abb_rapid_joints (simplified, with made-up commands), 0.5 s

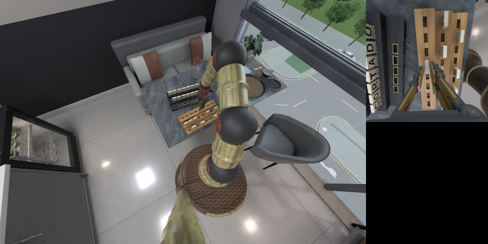R joints 17 27 38 89 0 27 -119, 550 -162 105, -1 0 -100, -98 -20 1, 19. Torso joints 255. Base. Camera 36 170 1017, 41 -14 -90, -31 -95 0
MoveAbsJ [17.4,26.6,38.1,88.8,-0.2,26.5,-118.6], v10, fine, tool0;
g_MoveTo 19.1;
Set_torso [255.2];
Set_base [0.0,0.0,0.0];

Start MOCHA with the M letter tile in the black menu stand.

MoveAbsJ [17.4,29.1,39.0,87.5,-0.2,24.6,-118.6], v60, fine, tool0;
g_MoveTo 9.1;
